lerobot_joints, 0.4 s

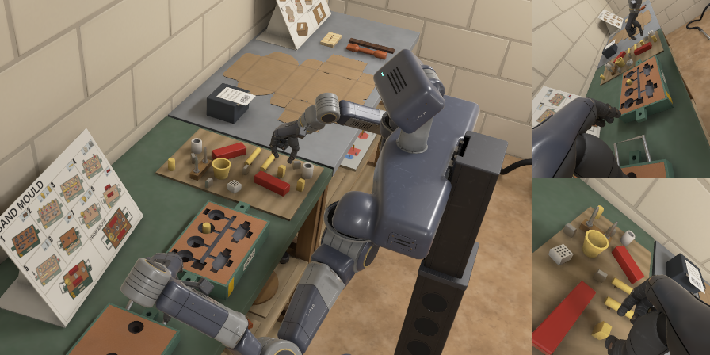R joints 81 66 -82 123 49 -81 40, 432 -293 943, 0 0 -100, 100 -9 0, 17, tips 15 24 124, 15 69 125, 6 44 74, -10 40 66, -21 39 59. L joints 77 72 -43 74 107 -115 -64, 391 422 1063, 6 -16 -98, -34 92 -17, 96, tips 15 12 123, 21 -106 124, 4 -106 125, -13 -107 122, -28 -104 102. Torso joints 550. Base. Camera -111 1221 2109, 29 -74 -61, -91 -41 7
{"right_j1.pos": 81.4, "right_j2.pos": 65.9, "right_j3.pos": -81.6, "right_j4.pos": 122.7, "right_j5.pos": 49.5, "right_j6.pos": -80.8, "right_j7.pos": 39.7, "right_grip.pos": 18, "right_thumb_x.pos": 15.4, "right_thumb_y.pos": 24.2, "right_thumb_z.pos": 124.2, "right_index_x.pos": 15.0, "right_index_y.pos": 69.2, "right_index_z.pos": 125.1, "right_middle_x.pos": 5.9, "right_middle_y.pos": 43.7, "right_middle_z.pos": 74.0, "right_ring_x.pos": -9.6, "right_ring_y.pos": 40.2, "right_ring_z.pos": 65.8, "right_little_x.pos": -21.4, "right_little_y.pos": 39.0, "right_little_z.pos": 59.2, "left_j1.pos": 77.4, "left_j2.pos": 72.1, "left_j3.pos": -43.5, "left_j4.pos": 74.1, "left_j5.pos": 107.4, "left_j6.pos": -115.3, "left_j7.pos": -63.9, "left_grip.pos": 100, "left_thumb_x.pos": 15.0, "left_thumb_y.pos": 12.0, "left_thumb_z.pos": 123.1, "left_index_x.pos": 21.1, "left_index_y.pos": -105.7, "left_index_z.pos": 124.2, "left_middle_x.pos": 4.0, "left_middle_y.pos": -106.2, "left_middle_z.pos": 125.3, "left_ring_x.pos": -12.5, "left_ring_y.pos": -106.9, "left_ring_z.pos": 121.5, "left_little_x.pos": -28.1, "left_little_y.pos": -104.4, "left_little_z.pos": 102.2, "t1.pos": 550.2, "forward.pos": 0.0, "left.pos": 0.0, "turn_left.pos": 0.0}

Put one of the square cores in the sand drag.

{"right_j1.pos": 81.3, "right_j2.pos": 65.8, "right_j3.pos": -81.9, "right_j4.pos": 122.8, "right_j5.pos": 49.0, "right_j6.pos": -80.8, "right_j7.pos": 39.9, "right_grip.pos": 18, "right_thumb_x.pos": 15.2, "right_thumb_y.pos": 24.0, "right_thumb_z.pos": 124.2, "right_index_x.pos": 15.5, "right_index_y.pos": 68.7, "right_index_z.pos": 125.1, "right_middle_x.pos": 5.7, "right_middle_y.pos": 44.0, "right_middle_z.pos": 74.4, "right_ring_x.pos": -9.6, "right_ring_y.pos": 40.2, "right_ring_z.pos": 65.5, "right_little_x.pos": -21.3, "right_little_y.pos": 39.8, "right_little_z.pos": 58.9, "left_j1.pos": 77.5, "left_j2.pos": 72.1, "left_j3.pos": -43.5, "left_j4.pos": 74.2, "left_j5.pos": 107.4, "left_j6.pos": -115.3, "left_j7.pos": -63.9, "left_grip.pos": 100, "left_thumb_x.pos": 15.0, "left_thumb_y.pos": 12.0, "left_thumb_z.pos": 123.1, "left_index_x.pos": 21.1, "left_index_y.pos": -105.7, "left_index_z.pos": 124.2, "left_middle_x.pos": 4.0, "left_middle_y.pos": -106.2, "left_middle_z.pos": 125.3, "left_ring_x.pos": -12.5, "left_ring_y.pos": -106.9, "left_ring_z.pos": 121.5, "left_little_x.pos": -28.1, "left_little_y.pos": -104.4, "left_little_z.pos": 102.2, "t1.pos": 550.2, "forward.pos": -0.1, "left.pos": 0.0, "turn_left.pos": 0.0}
